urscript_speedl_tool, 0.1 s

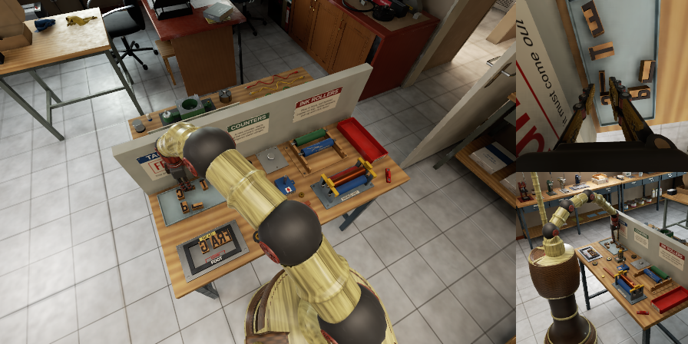R -324 938 525, -1 100 0, 30 0 -95, 30. Base. Camera 999, 0 85 53, 100 -1 0

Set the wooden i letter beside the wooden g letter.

speedl(in_tool([-0.011, 0.006, 0.030, 0.03, 0.02, -0.05]), a=5)
rq_move(208)
set_base([0.000, 0.000, 0.00])
